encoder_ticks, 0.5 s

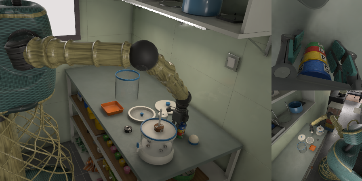R joints 102 35 36 81 -68 -47 -81, 829 -338 23, 0 0 -100, 91 41 0, 66. Torso joints 779. Base. Camera 162 -1319 884, 33 82 -47, 94 -33 7
3210,2445,2462,2970,1278,1509,1121,66,779,0,0,2048

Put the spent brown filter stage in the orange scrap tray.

3284,2474,2473,3016,1285,1453,1123,66,779,0,0,2048
